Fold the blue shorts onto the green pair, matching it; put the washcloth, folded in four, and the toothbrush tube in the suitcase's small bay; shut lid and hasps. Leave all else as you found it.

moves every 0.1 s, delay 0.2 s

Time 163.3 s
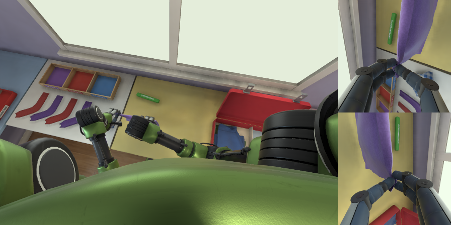C569 R472686305514575564516434574000t500492645i512504647m488505647e545654253 L425686316514576564484565426000t500508645i512495647m488495647e451651215 E494569

R501508500 L501508500498500500500
R501509500498500501500 L501509501
R501510501498500501500 L501509501498500501500
R501511502497500501500 L501510501498500501500
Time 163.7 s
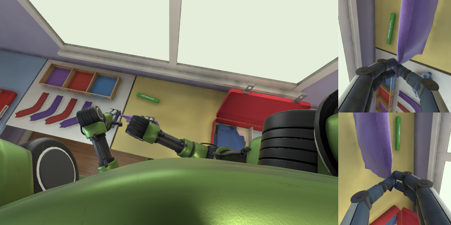C569 R472687306514576563516435574000t500492645i512504647m488505647e545654253 L425687316514576563484565425000t500508645i512495647m488495647e451651215 E494569

R502512502497500501500 L501511502497500501500
R502512504497500501500 L501512504497500501500
R503513508497500501500 L503513508497500501500
R503513513497500501500 L504513513497500500500
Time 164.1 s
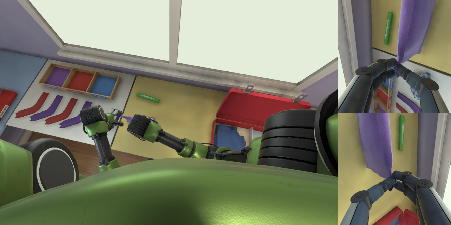C569 R472692306513578561516438576000t500492645i512504647m488505647e546654253 L425691317513578561483563424000t500509645i512495647m488495647e450651216 E494569

R504513517497500501500 L505514517497500500500
R505514520497500501500 L505514520496500501500
R506515520496500501500 L505515521496500501500
R506516521496500501500 L505516521495500501500
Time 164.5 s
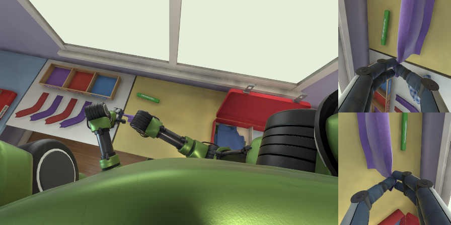C569 R473696311512581558517441579000t500492645i512504647m488505647e545654254 L426696321513580558483559421000t500509645i512495647m488495647e447652221 E494569

R505517520495500501500 L505517520495500501500
R505518520495500501500 L505517520495499501500
R505518520495500501500 L505517520495500501500
R505517520495500501500 L505517520496500501500
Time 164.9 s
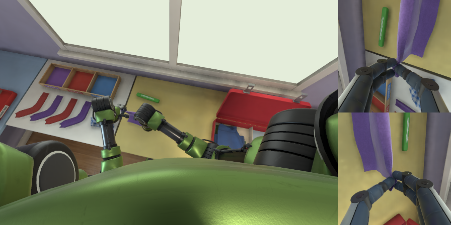C569 R475703318512584553518445582000t500492645i512504647m488505647e544654256 L427703329512584553482554418000t500509645i512495647m488495647e444654230 E494569

R505516520496500501500 L505516519496500501500
R505516518496500501500 L505516518496500501500
R505515517496500501500 L504515517496500501500
R504513516497500501500 L504514516496500501500
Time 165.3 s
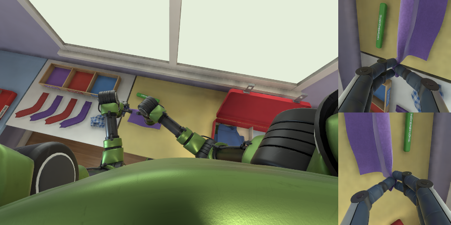C569 R476709325511587548518451585000t500492645i512504647m488505647e541654259 L429709336511587548482549415000t500509645i512495647m488495647e441655239 E494569

R504512514497500501500 L504512514497500501500
R504511512497500501500 L504510512497500501500
R504510510 L504509510
R503508509498500501500 L503507509498500500500
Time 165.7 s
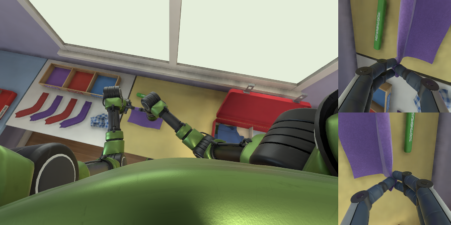C569 R478714331510589544519455587000t500492645i512504647m488505647e538653263 L430714341510589544481545413000t500509645i512495647m488495647e440654247 E494569

R502506508 L502507508498500500500
R502506507498500501500 L502505508
R502505506 L502505506499500501500
R502504505 L502504505499500501500
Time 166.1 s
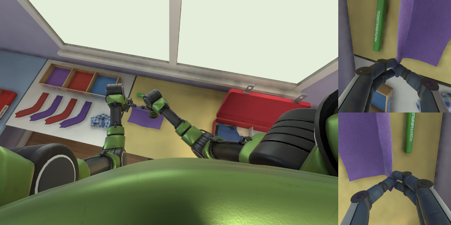C569 R479718335509591542519457588000t500492645i512504647m488505647e537652265 L431718345509590542481543412000t500509645i512495647m488495647e440654252 E494569

R501502503
hold
hold
hold
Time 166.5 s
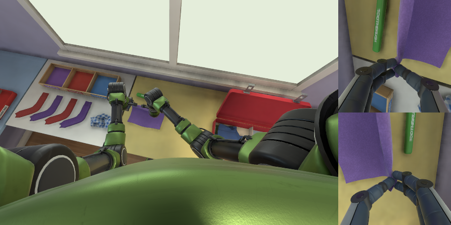C569 R479720337509591540520459589000t500492645i512504647m488505647e536652267 L431720348508591540481541411000t500509645i512495647m488495647e440653255 E494569

R501501497499500500500 L500501498499500500500
R500502496 L500502496
R500504494498500500500 L500504495498500500500
R499504493498500501500 L500505494
R499506491497501501500 L499506492498501501500
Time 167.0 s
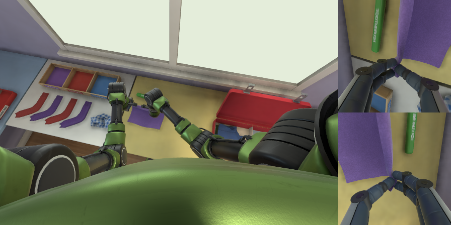C569 R479720337509592539520460589000t500492645i512504647m488505647e536652267 L431720347508592539480540410000t500509645i512495647m488495647e440653256 E494569

R499507490497501501500 L499507491497501501500
R499509488496501501500 L499509489496501501500
R499511487496501501500 L499511489495501501500
R498512486495501501500 L498513488495501501500
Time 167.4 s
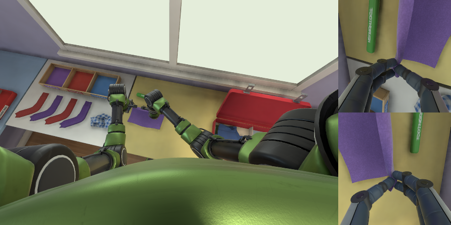C569 R478723333508593536521463591000t500492645i512504647m488505647e536652267 L431723344508593536479537409000t500509645i512495647m488495647e440653255 E494569

R498514486495501501500 L498514487495501501500
R498515485494501502500 L498515487495501502500
R498516485494501502500 L498516486494501502500
R498516485494501502500 L498516487494501502500
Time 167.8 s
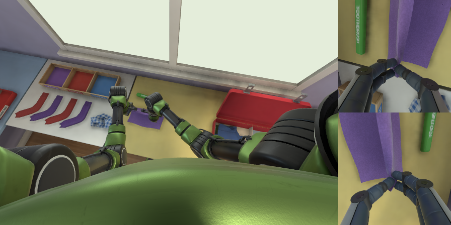C569 R478728329508595530522469592000t500492645i512504647m488505647e536652267 L430728340508595530478531408000t500509645i512495647m488495647e440653255 E494569

R498516486494501502500 L498515487494501501500
R498515487495501502500 L499515489495501501500
R498514488495501501500 L499513490495501501500
R499513490496500501500 L499512491496500502500
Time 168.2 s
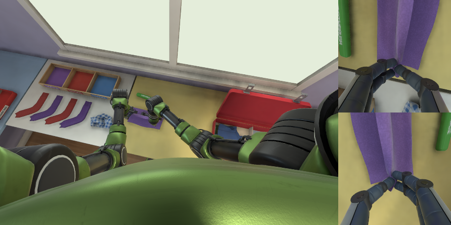C569 R477733324506597524524475594000t500492645i512504647m488505647e535652267 L429733336506597524476525406000t500509645i512495647m488495647e439653256 E494569

R499511491496500501500 L499511492496500502500
R500510493497500501500 L499509493497500501500
R500508494497500501500 L500507494
R500506495 L500506495498500500500
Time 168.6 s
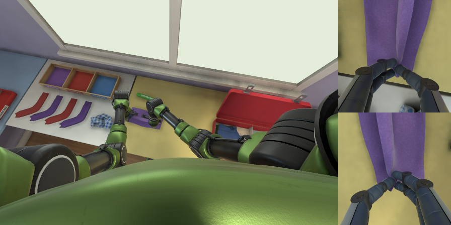C569 R476738320505598518525481595000t500492645i512504647m488505647e534651268 L429738333504598519475519405000t500509645i512495647m488495647e439653258 E494569

R500505496498501501500 L500505496
L500503498499500501500
hold
R501500499
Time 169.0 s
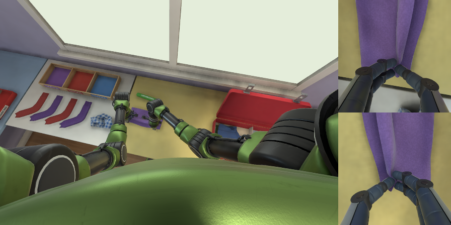C569 R476741318504599515525484595000t500492645i512504647m488505647e533651269 L428741331504599516475516404000t500509645i512495647m488495647e439653259 E494569

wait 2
R501501498 L500501499499500500500
R501504498499499500500 L500503498498500500500
R501507498498499501500 L500506498497500501500
R500508499497500501500 L500508497497500501500
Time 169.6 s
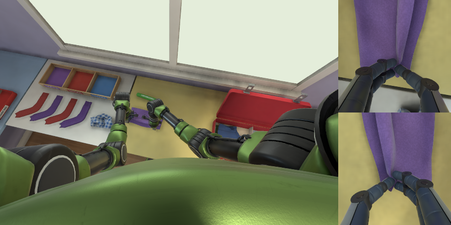C569 R476741318504599515526485595000t500492645i512504647m488505647e533651269 L428742331504599515475516404000t500509645i512495647m488495647e439652259 E494569

R500508499497500501500 L501508497497500501500
R500506499497500501500 L501507497
hold
R501501499 L500502499499500500500
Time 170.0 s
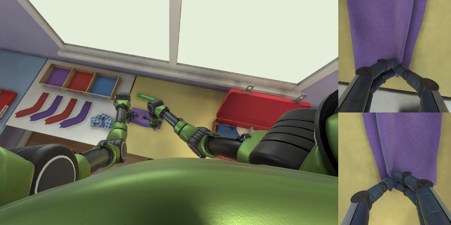C569 R476744318503599512525488596000t500492645i512504647m488505647e532650271 L428744330503599512475512404000t500509645i512496647m488495647e439652262 E494569

hold
hold
hold
R500500497499500500500t500524487i500481490 L500501497498500501500t500477487i500518490
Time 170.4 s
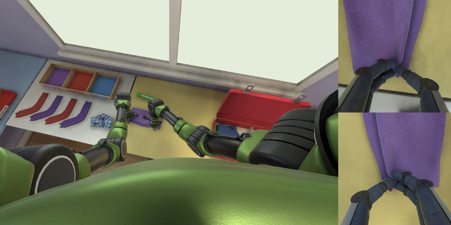C569 R475745318502599510525489596000t500492645i512504647m488505647e531650272 L428745330503599510475511404000t500509645i512496647m488495647e439651263 E494569

R499501495497500501500t500514492i500490494m500491494 L499501495497500501500t500486492i500509494m500510494
R499501494496500501500t500496498i500508498m500508498 L499501494496500501500t500504498i500492499m500492498
R500500495496500501500t500483500i500517499m500518500 L499501495496500501500t500517500i500482500m500483499
R500499496496500501500t500479501i500520500m500521501 L499500496497500501500t500520501i500479500m500479500
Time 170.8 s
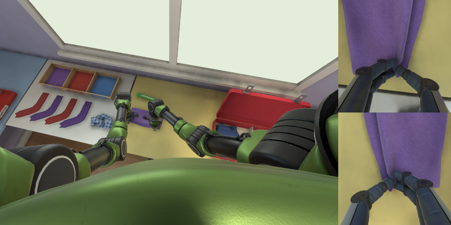C569 R475745317502600509525491596000t500492645i512504647m488505647e531650272 L428745330502600509475509404000t500509645i512495647m488495647e439651264 E494569

R500499496497500501500i500521500m500518501 L500499496497500501500i500482501
R499499496497500501500t500493500i500511500m500512500 L500499496497500501500t500506501i500487501m500490501
R500499496t500499500i500504501m500508500 L500499496t500501500i500491500m500495500
R500499497i500499501 L500499496498500501500
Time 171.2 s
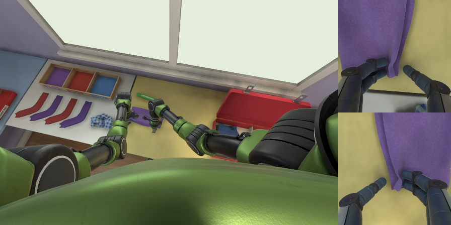C569 R475745316501600504525496597033t500474645i512523646m488524646e531649273 L428746328501600504475504403033t500526645i512477646m488476646e439651265 E494569

R500500496499500500500 L500499495i500497500m500498501
R499500495m500501500 L499499495i500499500
R499500495m500499500 L499499495i500504500
R500499496i500498500m500498500 L499499496i500505500m500502500
